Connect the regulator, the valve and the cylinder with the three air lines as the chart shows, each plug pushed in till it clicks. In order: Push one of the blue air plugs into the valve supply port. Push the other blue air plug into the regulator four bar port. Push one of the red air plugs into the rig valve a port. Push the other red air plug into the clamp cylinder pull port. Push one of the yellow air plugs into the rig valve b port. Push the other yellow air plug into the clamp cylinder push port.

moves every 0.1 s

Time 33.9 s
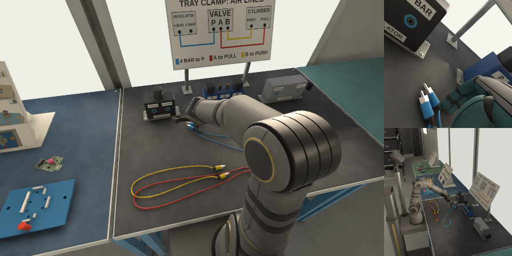C549 R505635367500600500515500599029t513519604i518560605m504560605e529547279 E488549

hold
hold
hold
hold
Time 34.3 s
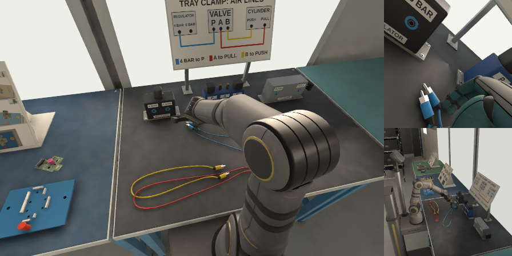C549 R504635368500600500515500599029t513519604i518560605m504560605e529547280 E488549

Rt500493500i500506500m500506500
Rt500485500i500512500m500512500
Rt500479500i500516501m500516500
Rt500475498i500517500m500517500
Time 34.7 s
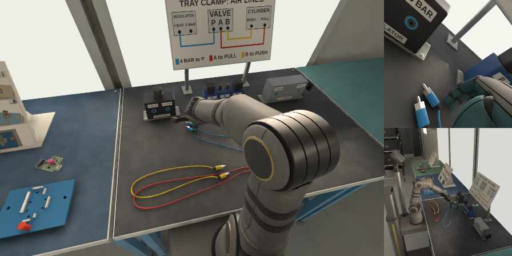C549 R504635368500600500515500599060t513502605i518574606m504574605e529547280 E488549

Rt500481498i500512501m500517500
Rt500493499i500509499m500514499
Rt500501501m500510499
Rm500501499
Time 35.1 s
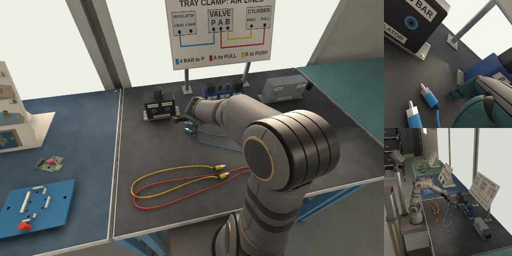C549 R504635368500600500515500599081t513491604i518583606m503590605e529547280 E488549

Rm500497500
R499500499t500502501
R498500498
R497500497t500502501
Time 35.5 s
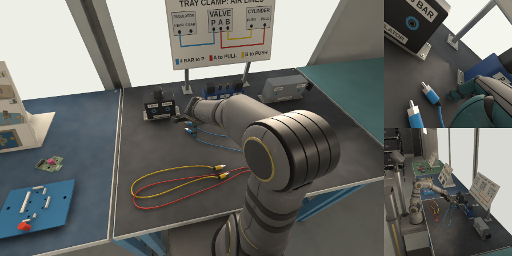C549 R504635367500600500515500599080t512492604i518582606m503587605e529547279 E488549

R496500497
R495500497t501501500
R495500496
R495500496t503500500
